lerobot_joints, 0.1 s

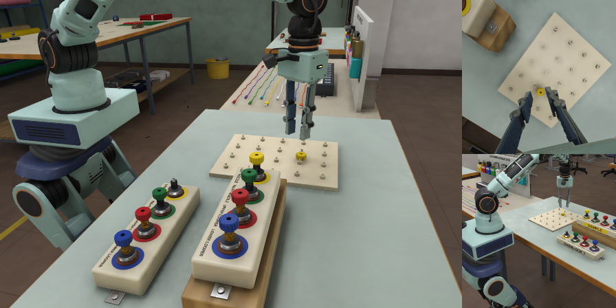R joints 25 49 46 80 -37 66 -27, 607 29 965, 0 0 -100, -80 60 0, 34. Torso joints 369. Base. Camera 661 -720 1277, -26 85 -46, 96 27 -3
{"j1.pos": 24.9, "j2.pos": 49.3, "j3.pos": 46.4, "j4.pos": 80.1, "j5.pos": -36.8, "j6.pos": 66.5, "j7.pos": -26.9, "grip.pos": 25, "t1.pos": 369.2, "forward.pos": 0.0, "left.pos": 0.0, "turn_left.pos": 0.0}

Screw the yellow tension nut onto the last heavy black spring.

{"j1.pos": 24.2, "j2.pos": 52.6, "j3.pos": 48.0, "j4.pos": 79.0, "j5.pos": -40.3, "j6.pos": 66.1, "j7.pos": -33.1, "grip.pos": 25, "t1.pos": 369.9, "forward.pos": 0.0, "left.pos": 0.0, "turn_left.pos": 0.0}
